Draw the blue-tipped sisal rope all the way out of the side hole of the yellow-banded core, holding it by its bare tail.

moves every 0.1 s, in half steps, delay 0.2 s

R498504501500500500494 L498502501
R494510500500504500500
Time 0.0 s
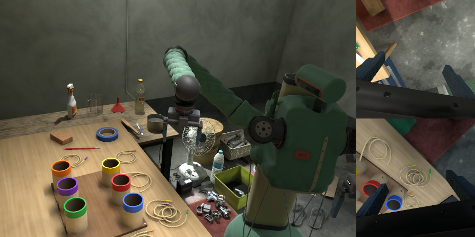C527 R517647486500600500600500495110e508603611 L638646403500600500600500495110e757610438

R485520500500508500479
R471538502500516500500
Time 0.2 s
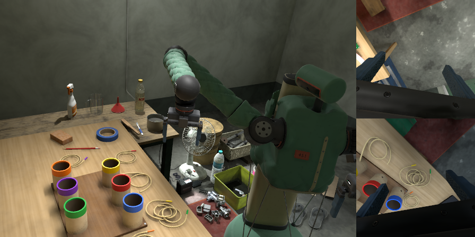C527 R517647486500600500600500495104e508603610 L638646403500600500600500495110e757610438

R459560503500526500484
R449574504500532500500
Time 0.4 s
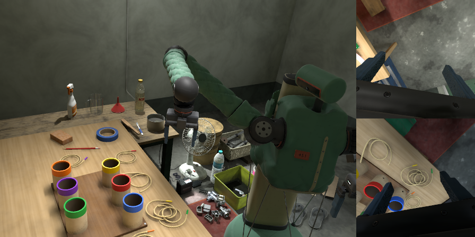C527 R516650486500600500600500491089e508603611 L638646403500600500600500495110e757610438

R447576503500534500484
R445578503500534500500
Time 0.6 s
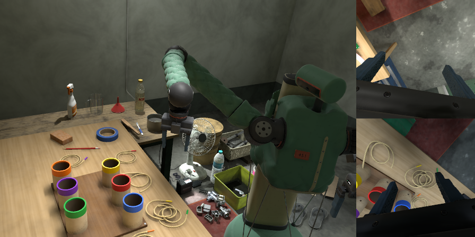C527 R511656486500600500598500481073e508604611 L638646403500600500600500495110e757610438

R445578503500534500484e501496498
R445580503500536500500e500494494
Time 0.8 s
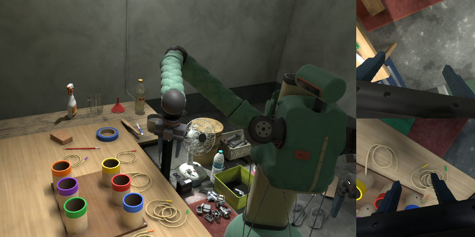C527 R506664487500600500595500469057e508604612 L638646403500600500600500495110e757610438

R445578503500536500485e497496490
R447578503498534501500
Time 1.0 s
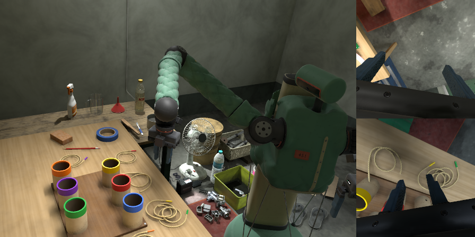C527 R500672487500600500591500458041e508604611 L638646403500600500600500495110e757610438

R447578503498534501495
R457562502500528500500
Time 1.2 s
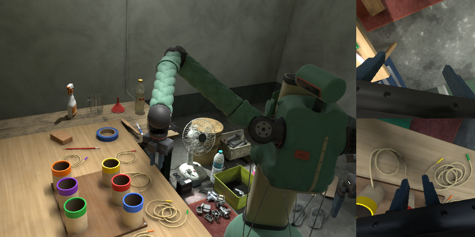C527 R495680488501600500584500446025e508604610 L638646403500600500600500495110e757610438

R469544501500520500500
R482524501501510502500
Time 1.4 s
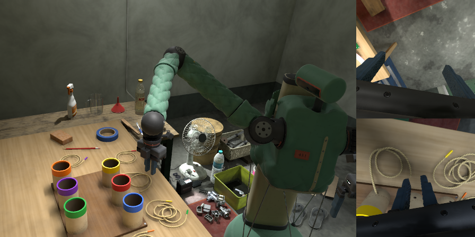C527 R490687488501600500577499436020e507604609 L638646403500600500600500495110e757610438

R492512502
R498504501
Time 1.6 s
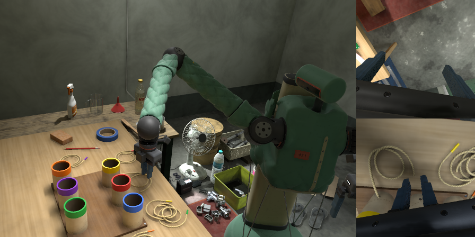C527 R487691488501600500573499432020e506605608 L638646403500600500600500495110e757610438

hold
hold
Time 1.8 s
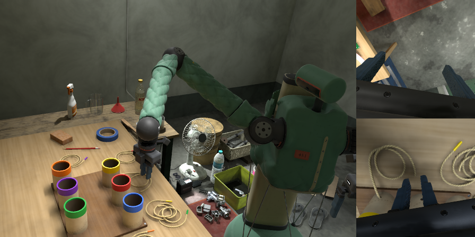C527 R487691488500600500573500432020e506605607 L638646403500600500600500495110e757610438

hold
R498504501
hold
R498504501
R498504501
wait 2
R498518501
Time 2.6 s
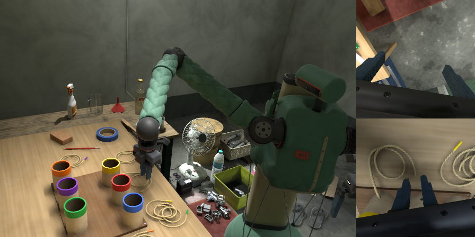C527 R486692488500600500573500432020e506605607 L638646403500600500600500495110e757610438

R499536502
R497562503
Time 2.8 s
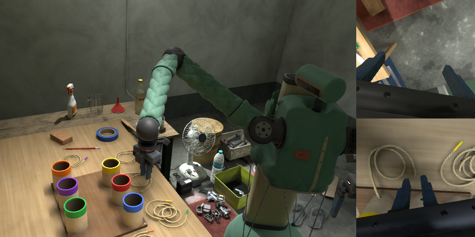C527 R486692488500600500573500432020e506605607 L638646403500600500600500495110e757610438

R495576504
R497574503
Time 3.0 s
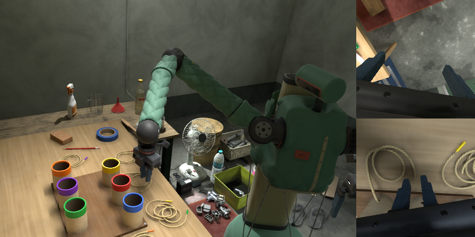C527 R486696488500600500573500432020e505606607 L638646403500600500600500495110e757610438

R499560502
R499538502
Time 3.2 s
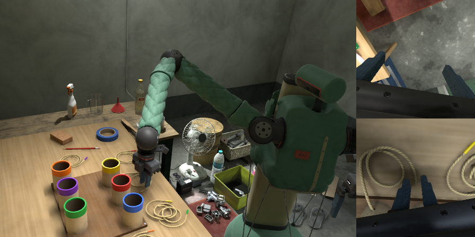C527 R486704489500600500573500432020e503607606 L638646403500600500600500495110e757610438

R500524500
hold
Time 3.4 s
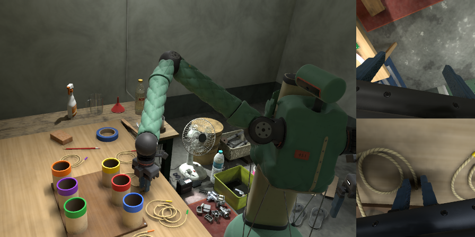C527 R486709489500600500573500432020e502609604 L638646403500600500600500495110e757610438

hold
hold
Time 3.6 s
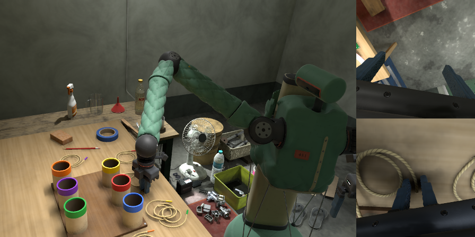C527 R486710489500600500573500432020e502609604 L638646403500600500600500495110e757610438

R500506500500500500480
hold
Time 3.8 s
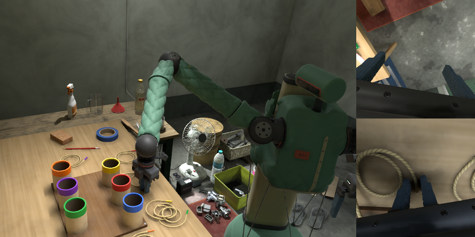C527 R486710489500600500573500432020e502609604 L638646403500600500600500495110e757610438

hold
hold
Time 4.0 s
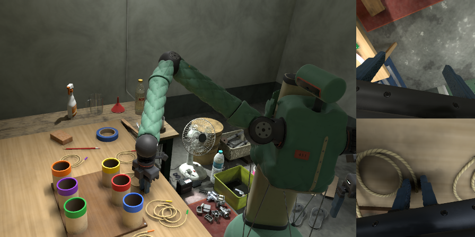C527 R486710489500600500573500432019e502609604 L638646403500600500600500495110e757610438

hold
hold
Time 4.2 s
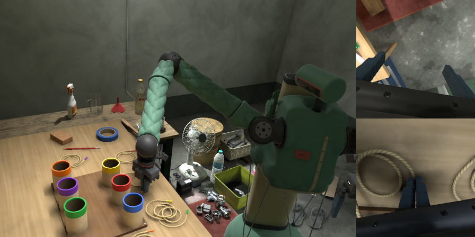C527 R486710489500600500573500432005e502609604 L638646403500600500600500495110e757610438

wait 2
R496492501
R497472503
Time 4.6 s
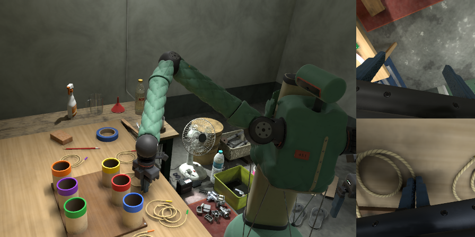C527 R486710489500600500573500432005e502609604 L638646403500600500600500495110e757610438

R497438503
R499410504
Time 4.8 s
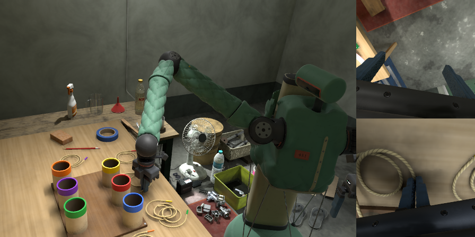C527 R486709489500600500573500432005e502609604 L638646403500600500600500495110e757610438

R498394507
R498388507
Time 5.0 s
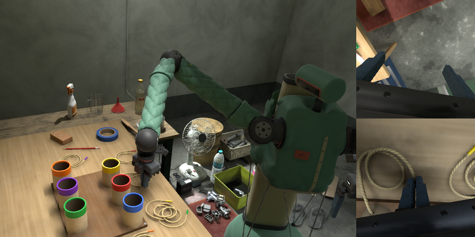C527 R486702489500600500573500432005e503608606 L638646403500600500600500495110e757610438

R495390505e529470521
R497392505e527470515
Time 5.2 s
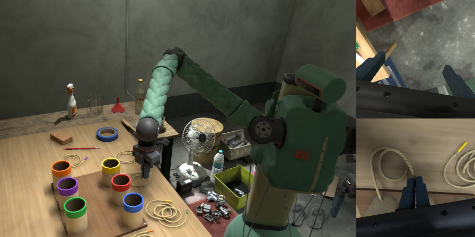C527 R486690490500600500573500432005e506605609 L638646403500600500600500495110e757610438

R497390505e525472514
R497388505e522474512
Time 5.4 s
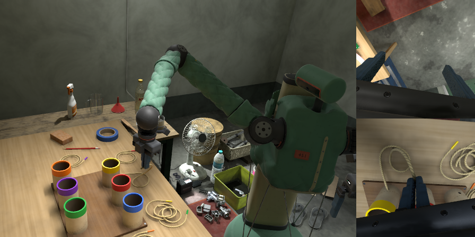C527 R485679490500600500573500432005e509602611 L638646403500600500600500495110e757610438

R495390505e521474509
R497392505e522474504
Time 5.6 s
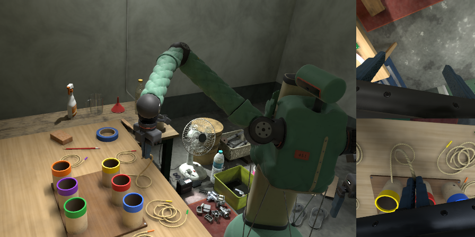C527 R485667491500600500573500432005e511599612 L638646403500600500600500495110e757610438

R495390505e523470502
R496392507e523470500
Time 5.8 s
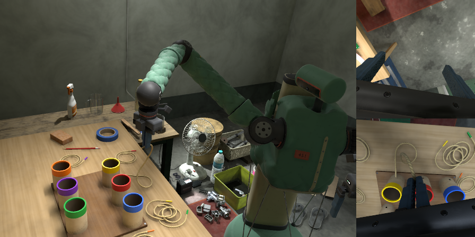C527 R485655492500600500573500432005e514597613 L638646403500600500600500495110e757610438

R495392505e522470496
R497390505e523468491
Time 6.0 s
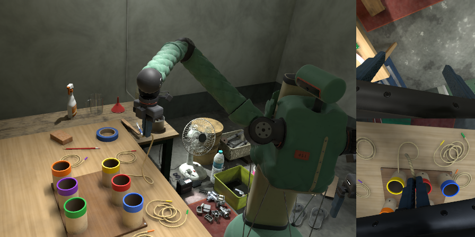C527 R485643492500600500573500432005e516594613 L638646403500600500600500495110e757610438

R497390505e524466489
R497392505e523466487
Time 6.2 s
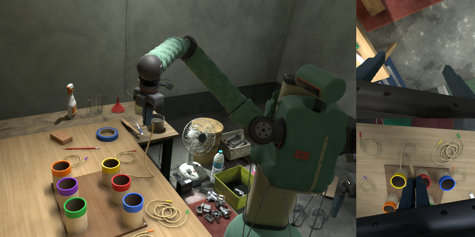C527 R485632493500600500573500432005e518591613 L638646403500600500600500495110e757610438

R495392505e524464483
R495392505e526462480
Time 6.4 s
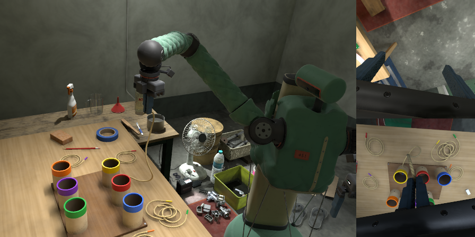C527 R485620493500600500573500432005e520587612 L638646403500600500600500495110e757610438

R495392505e524462476
R495392505e526462474
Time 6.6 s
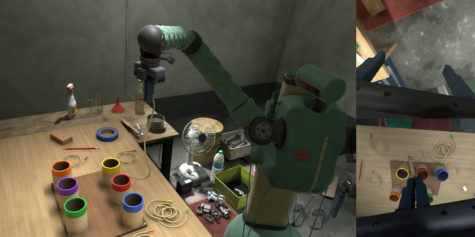C527 R484608494500600500573500432005e523584610 L638646403500600500600500495110e757610438

R495392505e522466469
R497392505e500486465
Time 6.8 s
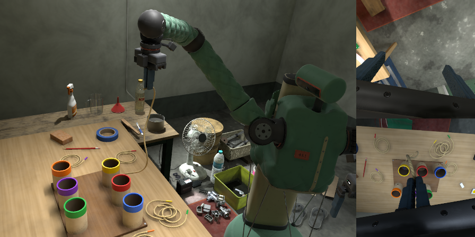C527 R484597495500600500573500432005e525580607 L638646403500600500600500495110e757610438

R495396505e498488463
R493404506e512476461
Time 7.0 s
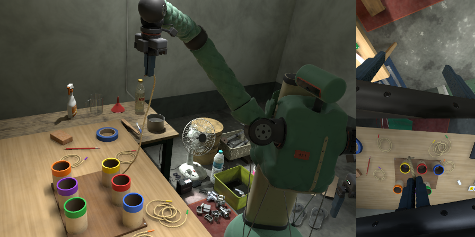C527 R484585495500600500573500432005e528576604 L638646403500600500600500495110e757610438

R497428503e524468468
R499452502500500500500e529470477
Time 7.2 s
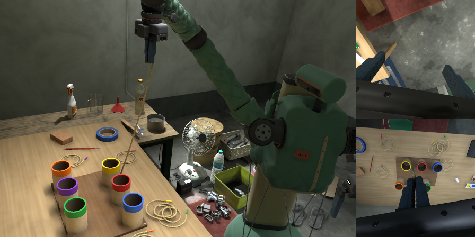C527 R484574496500600500573500432005e527575600 L638646403500600500600500495110e757610438

R496478501e519480488
R496494501
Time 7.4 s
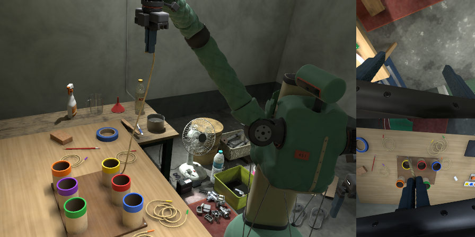C527 R484566496500600500573500432005e529572597 L638646403500600500600500495110e757610438

R496504501
hold
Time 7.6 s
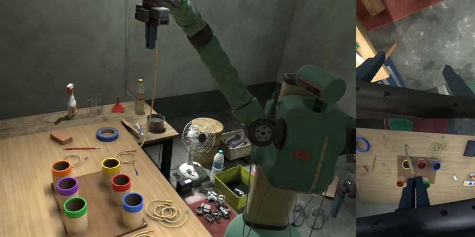C527 R484564496500600500573500432005e532569595 L638646403500600500600500495110e757610438

hold
hold
